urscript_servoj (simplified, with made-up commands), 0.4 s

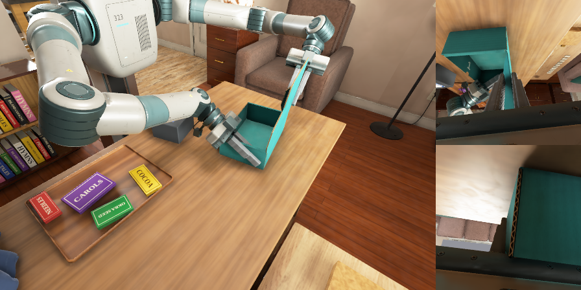R joints 84 35 -110 117 15 -74 102, 711 -141 30, 83 3 -56, -3 100 1, 9. L joints 82 30 -75 69 117 -72 -52, 733 67 146, -3 -71 -71, 100 4 -8, 16. Torso joints 565. Base. Camera 839 -640 522, -36 67 -66, 87 49 2
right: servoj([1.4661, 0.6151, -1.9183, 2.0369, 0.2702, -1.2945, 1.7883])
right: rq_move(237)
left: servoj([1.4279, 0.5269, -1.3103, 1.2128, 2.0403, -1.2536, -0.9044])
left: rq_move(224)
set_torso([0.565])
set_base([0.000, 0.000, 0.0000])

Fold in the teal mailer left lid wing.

right: servoj([1.4384, 0.6149, -1.9334, 2.0345, 0.1815, -1.2986, 1.8093])
right: rq_move(255)
left: servoj([1.4258, 0.4829, -1.3060, 1.1757, 2.0292, -1.2396, -0.8964])
left: rq_move(255)
set_base([0.000, 0.000, 0.0005])
